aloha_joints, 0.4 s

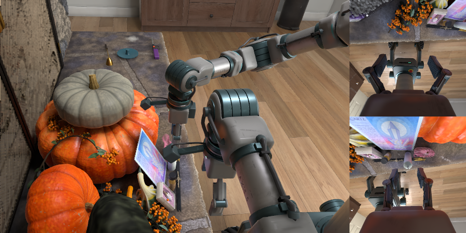R joints 46 41 -41 100 -129 97 -140, 504 -271 149, 0 1 -100, -5 -100 -1, 47. L joints 81 16 -79 104 69 -98 84, 452 -12 253, 0 0 -100, 0 -100 0, 96. Torso joints 163. Base. Camera 582 313 737, -9 -75 -65, -100 5 7
[1.422, 0.281, -1.387, 1.807, 1.201, -1.719, 1.462, 1.00, 0.808, 0.723, -0.718, 1.745, -2.252, 1.697, -2.445, 0.49, 0.163, 0.000, 0.000, 0.000]

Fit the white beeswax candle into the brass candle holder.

[1.421, 0.281, -1.388, 1.806, 1.201, -1.717, 1.461, 1.00, 0.775, 0.702, -0.715, 1.707, -2.289, 1.660, -2.470, 0.49, 0.164, 0.000, 0.000, 0.000]
